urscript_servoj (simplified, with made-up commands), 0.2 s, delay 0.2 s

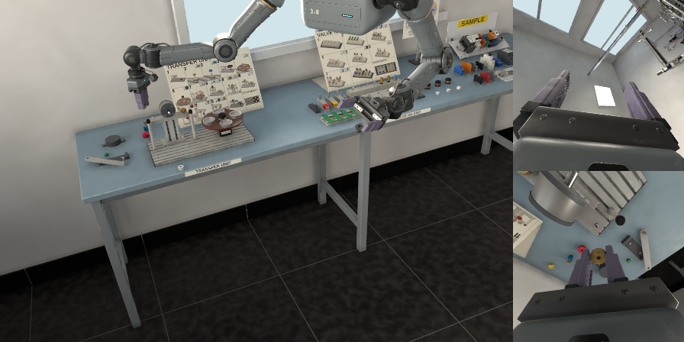R joints 33 27 35 55 5 -95 20, 481 -676 1028, 2 -2 -100, 93 37 1, 26. L joints -37 9 6 126 0 17 36, 423 290 1199, 96 -6 28, 18 90 -40, 94. Torso joints 619. Base. Camera 1555 944 1871, -61 -58 -55, -64 76 -9
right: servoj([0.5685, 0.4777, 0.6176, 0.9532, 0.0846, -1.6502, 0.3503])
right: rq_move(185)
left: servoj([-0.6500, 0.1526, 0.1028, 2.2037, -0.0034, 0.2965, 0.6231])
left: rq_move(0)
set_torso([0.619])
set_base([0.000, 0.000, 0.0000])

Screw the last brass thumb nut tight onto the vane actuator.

right: servoj([0.4979, 0.4129, 0.6160, 1.0336, 0.0772, -1.6706, 0.3299])
right: rq_move(253)
left: servoj([-0.6489, 0.1518, 0.1014, 2.2032, -0.0032, 0.2962, 0.6221])
